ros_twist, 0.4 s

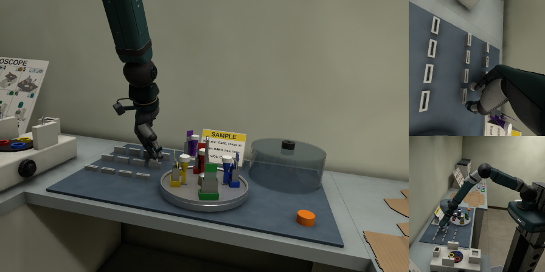R 596 -236 42, -19 -45 -87, 86 36 -37, 19, tips 15 23 124, 15 71 125, 6 43 74. Base. Camera -186 -270 313, 96 -12 -26, -10 -99 7

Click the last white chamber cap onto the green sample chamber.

twist: {linear: {x: -0.024, y: -0.043, z: 0.000}, angular: {x: -0.03, y: 0.01, z: 0.00}}
gripper: {position: 0.020}
thumb: {thumb_x: 0.000, thumb_y: 0.000, thumb_z: 0.000}
index: {index_x: 0.000, index_y: 0.000, index_z: 0.000}
middle: {middle_x: 0.000, middle_y: 0.000, middle_z: 0.000}
cmd_vel: {linear: {x: 0.000, y: 0.000}, angular: {z: 0.000}}
